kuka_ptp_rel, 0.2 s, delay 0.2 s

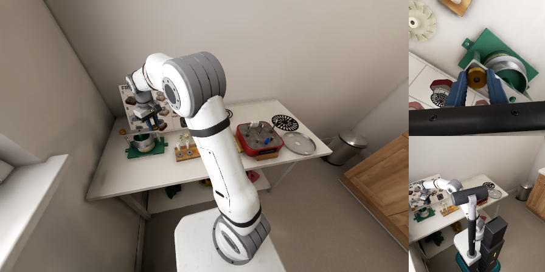R joints -27 25 89 0 66 166, 557 253 152, 0 0 -100, -66 75 0, 27. Torso joints 395. Base. Head -14 46. Camera 2 131 608, 68 -17 -72, -24 -97 0

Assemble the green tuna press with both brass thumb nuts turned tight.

GRIP(37.9)
